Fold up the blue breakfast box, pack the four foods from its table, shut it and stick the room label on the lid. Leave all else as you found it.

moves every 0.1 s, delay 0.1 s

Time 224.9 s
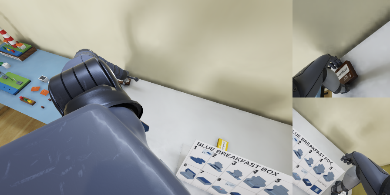C558 R623609231505600503531495595085t515497624i521597626m504597625r488598622l472598606e587581134 L458700416475597505482500402062t515492625i521414625m504415625r488412622l473411609e442588350 E557558

Lt501483498i500511499m500507499r500508500l500507500
Lt501483497i500514499m500509499l499505500
Li500514499m500509499r500503500l499506500
Lt500482497i500514499
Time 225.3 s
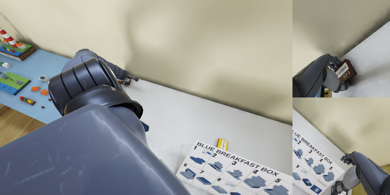C558 R623609231505600503531496595085t515497624i521597626m504597625r488598622l472598606e587581134 L458700416475597505482500402053t516486625i521418625m504419625r488419622l473421609e442588350 E557558

hold
Li500512499
L500500500
L500496500
L500491500
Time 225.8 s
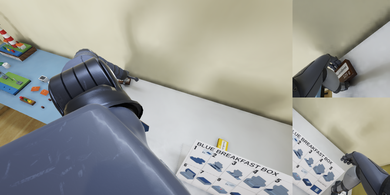C558 R623609231505600503531496595085t515497624i521597626m504597625r488598622l472598606e587581134 L459699416475597504482500402053t516487625i521419625m503419625r488419622l472424609e442587350 E557558

L499481501
L499473500
L499469500t499481497m501507499
L500470500
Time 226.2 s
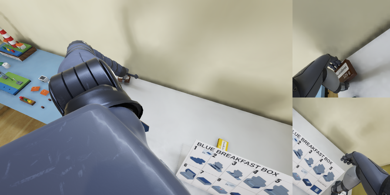C558 R623609231505600503531496595085t515497624i521597626m504597625r488598622l472598606e587581134 L458689416475597505482500402053t516487624i521419625m504419625r488419622l472424609e437577353 E557558

L500475500
L500483500
L500491500
hold
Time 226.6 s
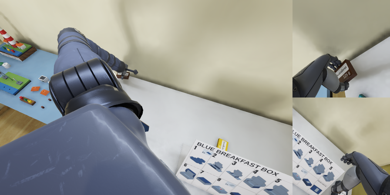C558 R623609231505600503531496595085t515497624i521597626m504597625r488598622l472598606e587581134 L458681416475597505482500402053t515487624i521419625m504419625r488419622l472424609e435569354 E557558

hold
hold
L508497496
L517494491501501500500
L529490484501502500500
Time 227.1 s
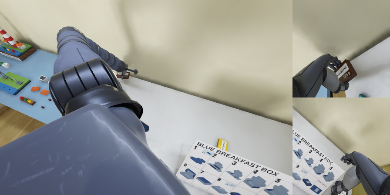C558 R623609231505600503531496595085t515497624i521597626m504597625r488598622l472598606e587581134 L462680414475597505482500402053t515487624i521419625m504419625r488419622l472424609e435568354 E557558

L540487477501503500500
L547485474502503499500
L549484473502503499500
L549484472501503499500
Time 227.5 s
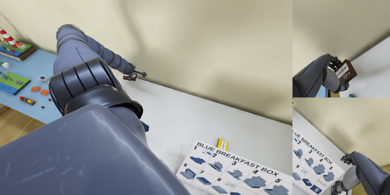C558 R623609231505600503531496595085t515497624i521597626m504597625r488598622l472598606e587581134 L481674404476597509477503403053t515487624i521419625m504419625r488419622l472424609e436568355 E557558

L549484472501503500500e509510502
L549484473501503499500e512514502
L549483473501503499500e513517501
L547480472502504499500
